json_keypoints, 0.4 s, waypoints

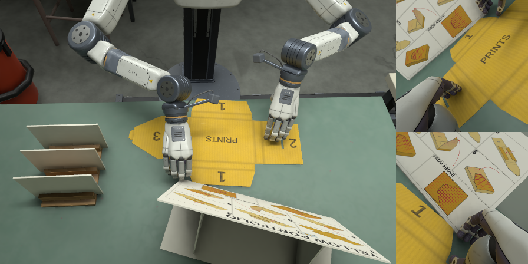R 705 -99 21, 24 2 -97, 97 4 24, 32, tips 16 23 124, 21 69 125, 4 69 125, -12 70 122, -28 72 109. L 558 171 20, -8 3 -100, -95 29 8, 96, tips 15 12 123, 21 -106 124, 4 -106 125, -13 -107 121, -28 -104 102. Camera 1067 -108 832, -50 5 -86, 5 100 3
{"right": {"points": [675.5, -101.1, 137.6, 679.5, -100.0, 14.9, 729.6, -98.0, 27.4], "thumb": [15.8, 22.5, 124.4], "index": [21.0, 68.9, 125.4], "middle": [3.8, 69.5, 124.8], "ring": [-12.0, 70.0, 122.0], "little": [-28.0, 71.8, 109.2]}, "left": {"points": [567.8, 168.2, 139.9, 503.0, 188.4, 25.2, 613.5, 154.5, 15.4], "thumb": [14.7, 12.3, 122.8], "index": [21.0, -105.8, 124.1], "middle": [4.1, -106.3, 125.0], "ring": [-12.8, -106.7, 121.4], "little": [-27.8, -104.3, 102.2]}}

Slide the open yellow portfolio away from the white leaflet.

{"right": {"points": [677.4, -100.9, 136.1, 677.6, -99.9, 12.5, 734.9, -97.6, 26.7], "thumb": [14.6, 19.8, 124.2], "index": [21.0, 73.9, 125.4], "middle": [3.8, 74.2, 124.8], "ring": [-12.0, 74.7, 122.0], "little": [-28.0, 76.8, 109.2]}, "left": {"points": [571.6, 168.6, 129.3, 502.6, 189.6, 17.2, 612.6, 155.8, 3.1], "thumb": [14.7, 12.5, 123.4], "index": [21.1, -106.2, 123.7], "middle": [4.1, -108.3, 126.9], "ring": [-12.8, -106.8, 121.3], "little": [-27.7, -104.4, 102.3]}}
